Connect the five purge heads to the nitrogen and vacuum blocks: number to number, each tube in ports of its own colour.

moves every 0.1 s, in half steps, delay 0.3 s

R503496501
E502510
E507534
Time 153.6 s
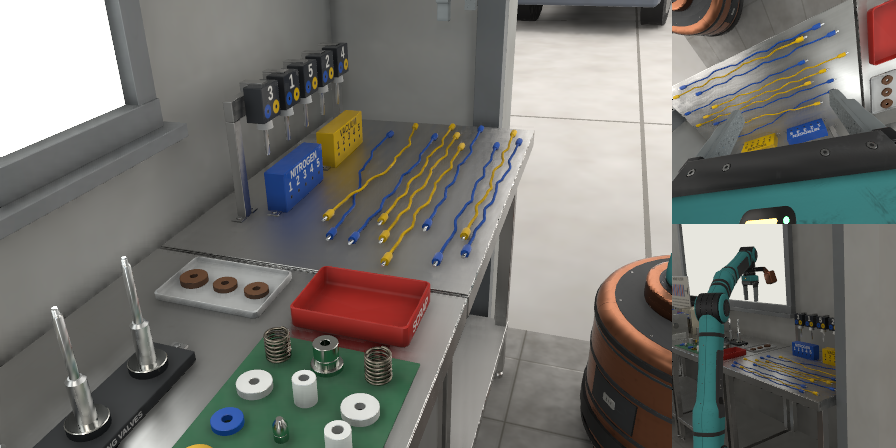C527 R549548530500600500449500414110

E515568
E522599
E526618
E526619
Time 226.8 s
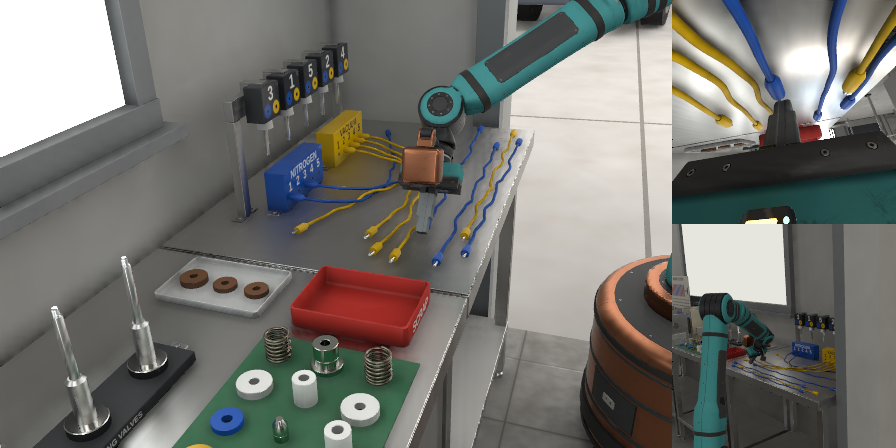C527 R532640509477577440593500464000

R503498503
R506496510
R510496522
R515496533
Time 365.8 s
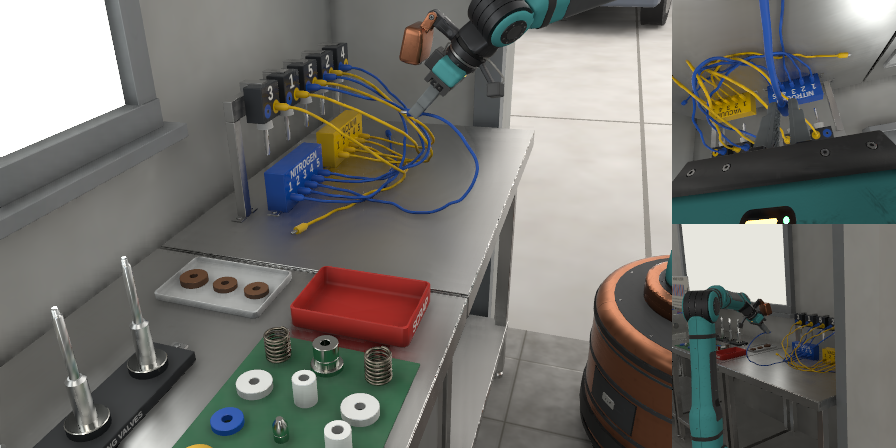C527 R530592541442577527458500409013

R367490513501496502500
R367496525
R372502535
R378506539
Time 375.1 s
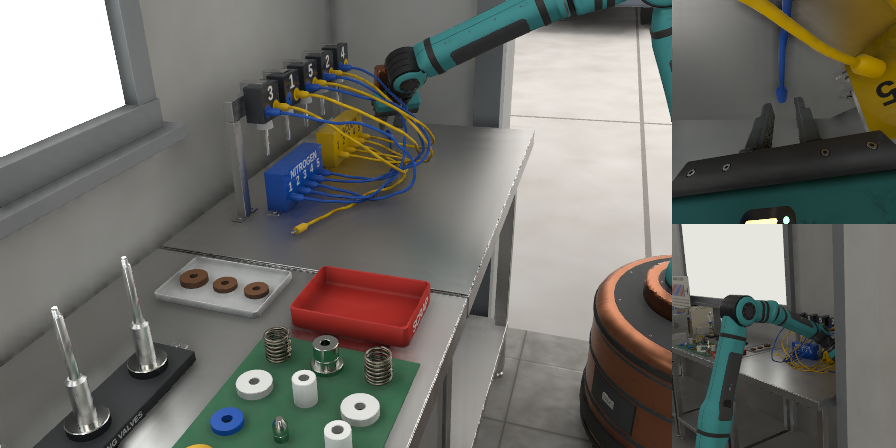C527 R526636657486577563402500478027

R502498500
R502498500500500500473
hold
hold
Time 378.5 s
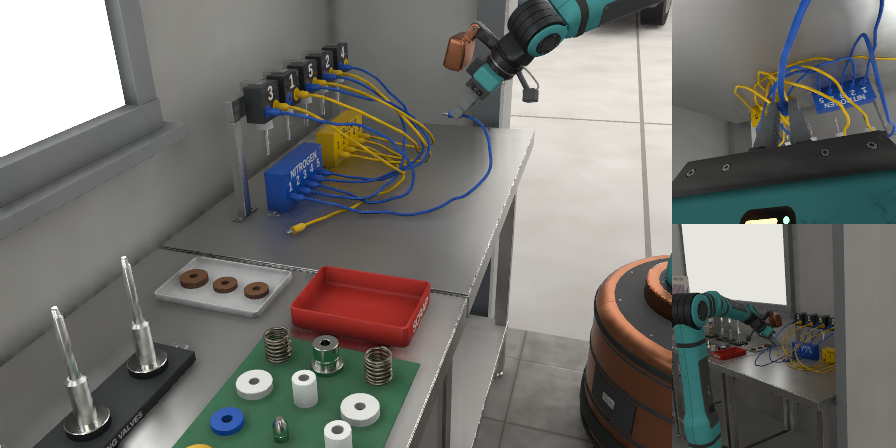C527 R554602569443577530453500412013

R376454471499492503500
R371466490499492503500
R369478504
R370488520501496502500
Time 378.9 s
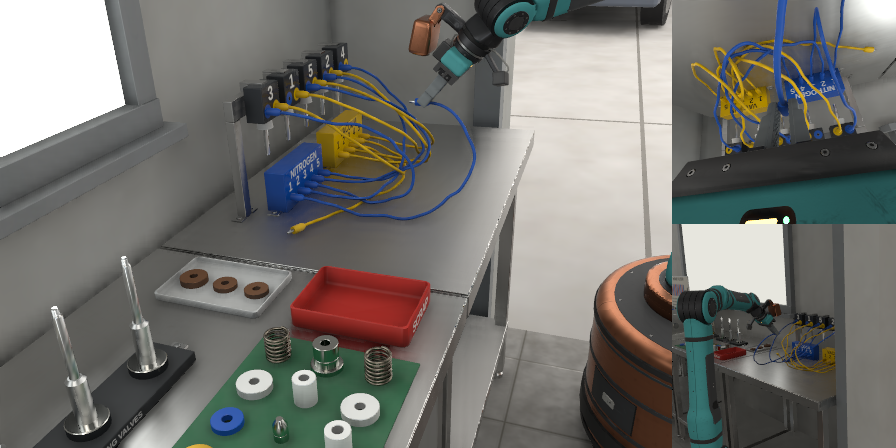C527 R535592559442577526459500409013

R370496531
R376502539
R381506541
R393510540
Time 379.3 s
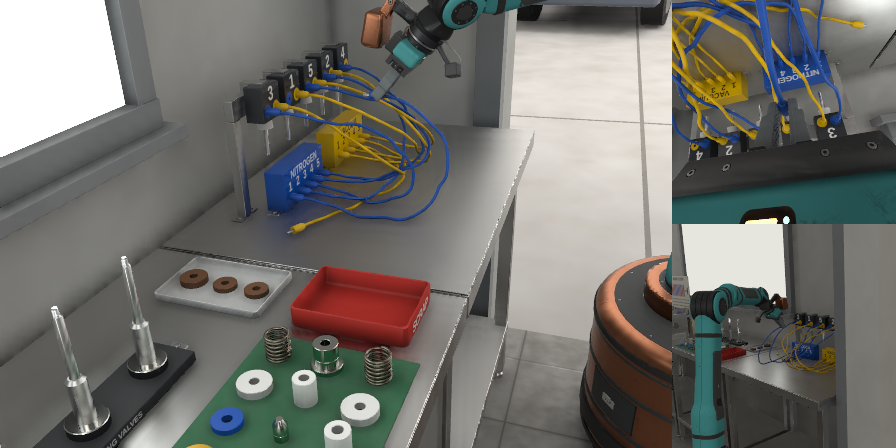C527 R512588558441577524463500407013

R410512534
R435508526
R457502517
R478498511
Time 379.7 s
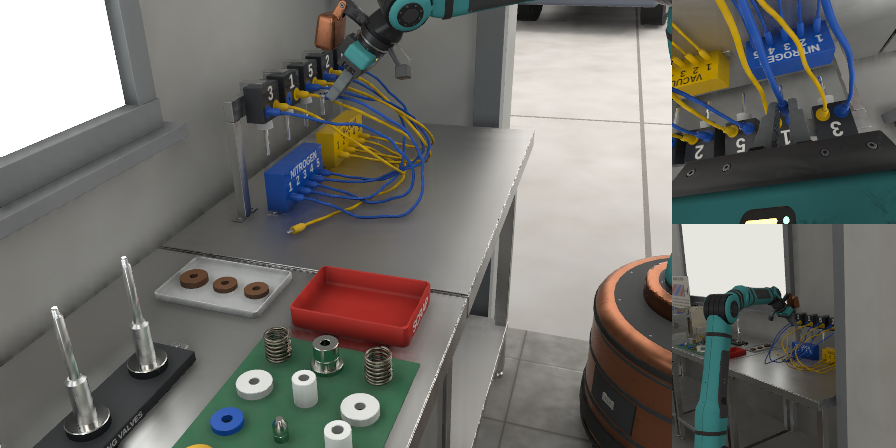C527 R491589565441577524463500407013

R491498506
hold
hold
hold
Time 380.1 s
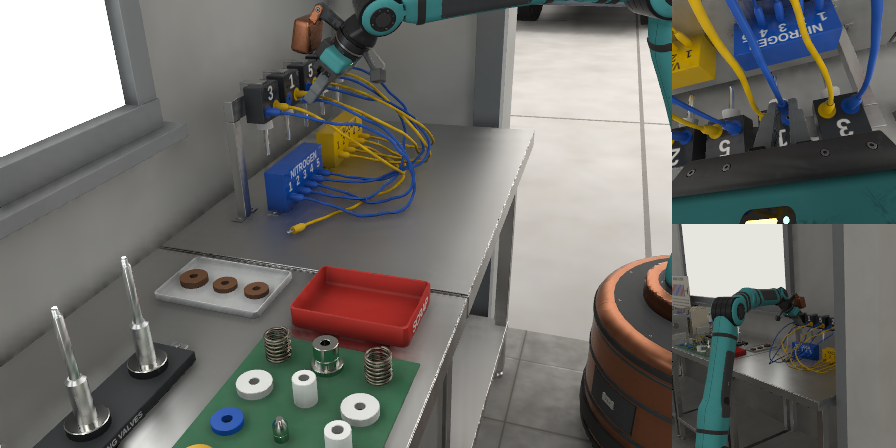C527 R481591568440577524463500407013

R497498503501500504500
R491498506503500507500
R486498508
R484496509
R482496509
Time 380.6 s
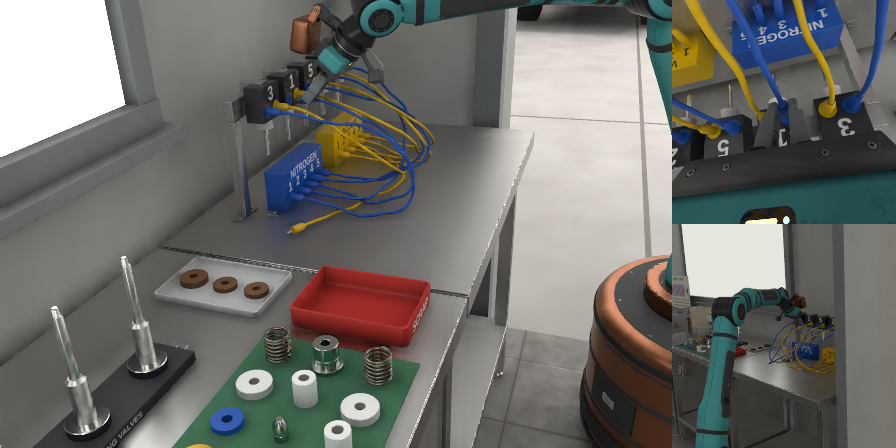C527 R480591569440576524463500407013

R482496509
R478498511500500504500
R475498514501500508500
R470498516504500509500
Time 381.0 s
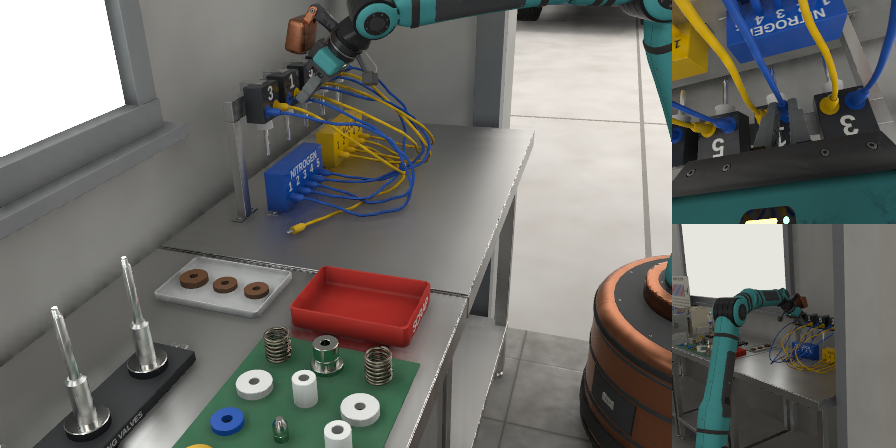C527 R477591570438574525463500407013

R468498517504500509500
R467498515
R477498511
R489498504501500502500
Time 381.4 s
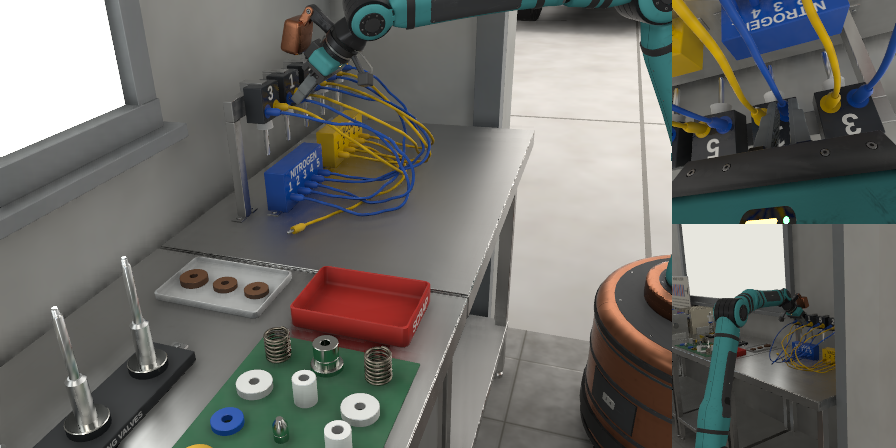C527 R475591571437574525463500407013

R500498500499500498500
R506498498
R508498499
hold
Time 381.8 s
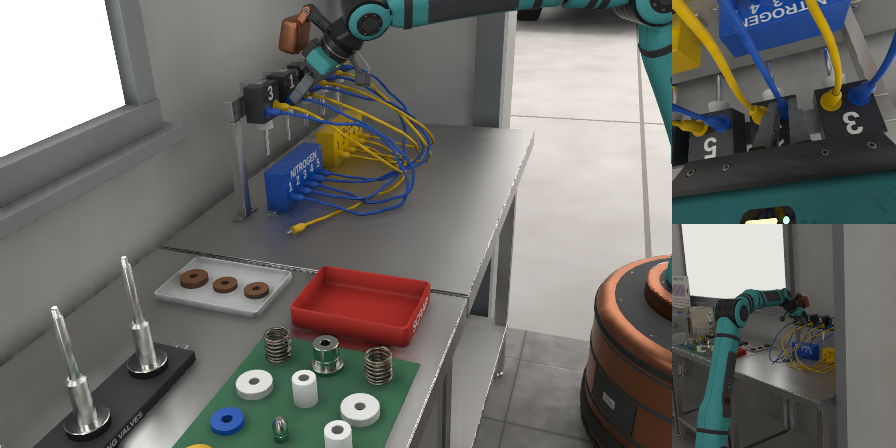C527 R474591571437574525463500407013

hold
hold
R504494500500500500500
hold
hold
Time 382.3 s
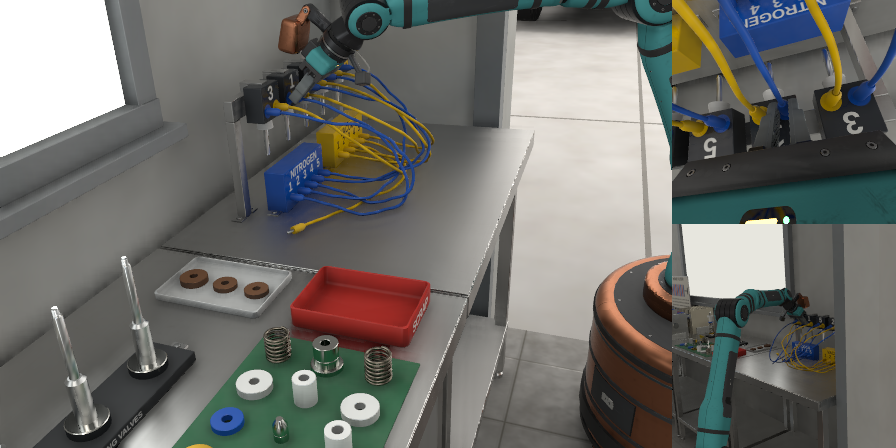C527 R474591571437574525463500407013

hold
R504496500
hold
hold
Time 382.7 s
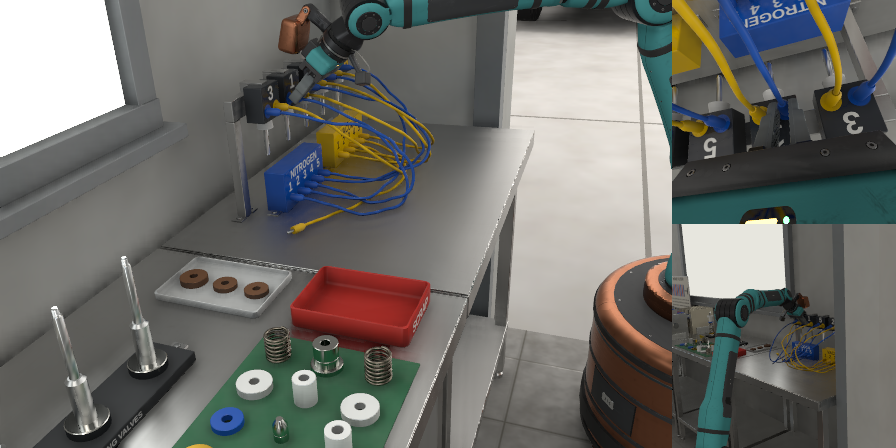C527 R474591571437574524463500407013

hold
R504496499500500500511
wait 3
R504494500
R514482499
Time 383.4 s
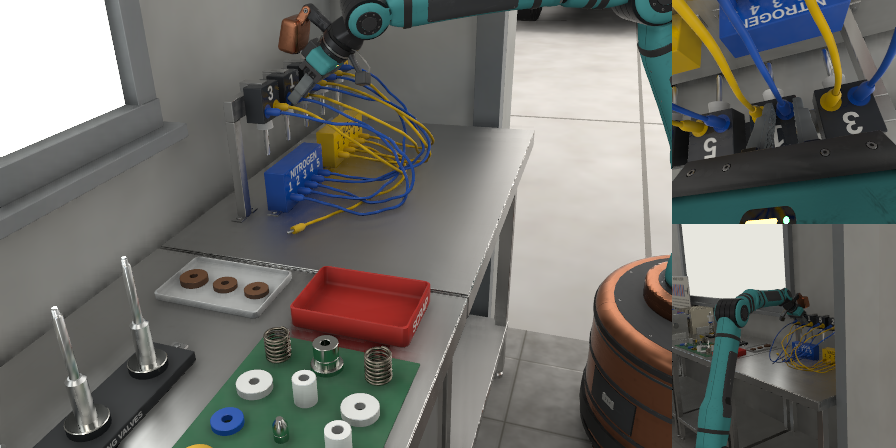C527 R474591571437574524463500407024

R526468490500498500506
R534452472500490500500
R533446453500480500500
R520458439499468498500
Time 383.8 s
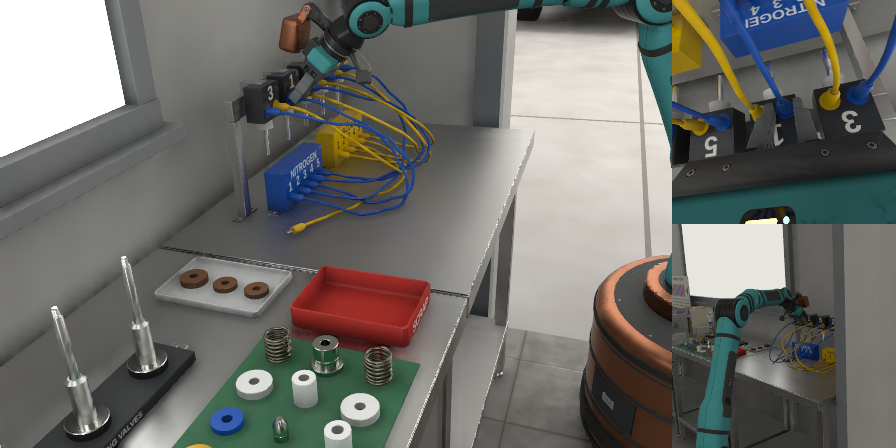C527 R475590571438574524463500407024

R507474432499462498500
R496488428499456498500
R492492426498454500500
R493494426498454500500
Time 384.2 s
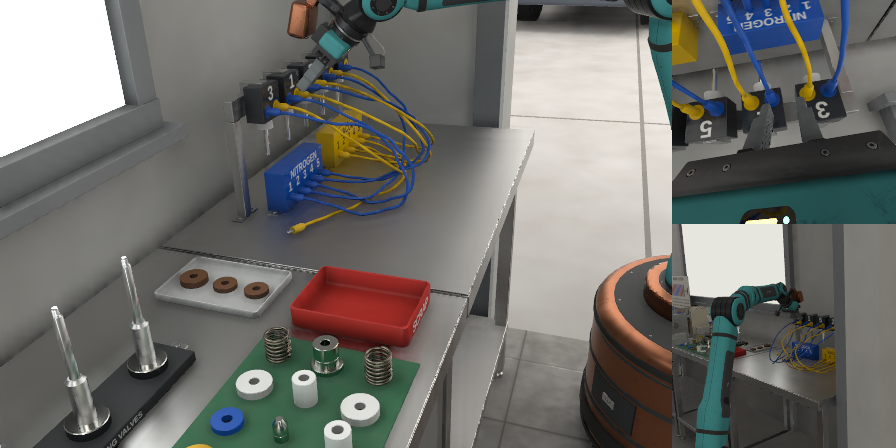C527 R479582563435575516476500403030

R494496426498454498500
R495498426500454498500
R494500428500454498500
R495500427500454500500
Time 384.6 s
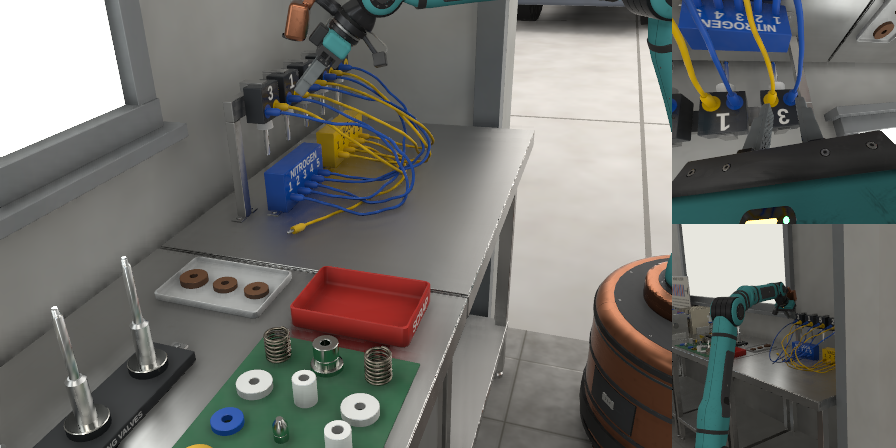C527 R478582550434575499502500400030

R496498428498454500500
R496498429498454499500
R497504429499454497500
R498520432501456498500
